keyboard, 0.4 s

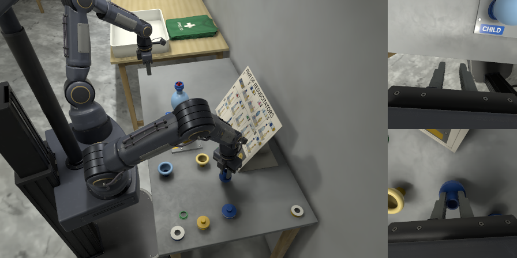R 122 970 678, 0 100 0, 72 0 -69, 21. L -236 807 1192, 0 100 0, 21 0 -98, 27. Base. Camera 1749, -1 72 70, 100 1 0

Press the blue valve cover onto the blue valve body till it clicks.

R> a25 r63 w56 i1 x13
